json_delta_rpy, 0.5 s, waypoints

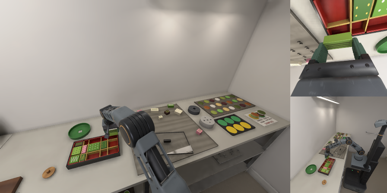R 609 191 92, 16 -1 -99, 7 100 0, 70. Base. Head -18 31. Camera 25 138 691, 81 -27 -51, -31 -95 0

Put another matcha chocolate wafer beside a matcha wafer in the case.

{"arm": {"position": {"x": 3.5, "y": 116.9, "z": -4.6}, "rotation": {"roll": 0.2, "pitch": -0.1, "yaw": 1.3}, "grip": 0.73}, "base": {"forward": 0.1, "left": 0.0, "turn_left": 0.0}}
